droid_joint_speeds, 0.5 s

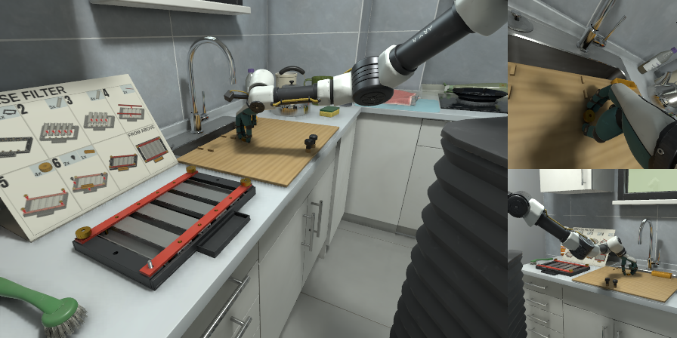R joints 15 51 60 18 -61 59, 392 -722 29, 0 0 -100, 31 -95 0, 33, tips 15 23 124, 24 71 126, 6 71 125, -10 40 66, -21 39 60. Torso joints 356. Base. Camera 489 249 359, -12 -90 -43, -99 14 -2

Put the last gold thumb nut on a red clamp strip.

[0.00, 0.00, 0.00, 0.00, 0.00, 0.00, 0.97, 0.003, 0.039, -0.009, -0.004, -0.023, -0.006, 0.000, -0.021, -0.006, 0.000, -0.002, -0.006, 0.002, 0.000, -0.006, 0.000, 0.000, 0.000, 0.000]
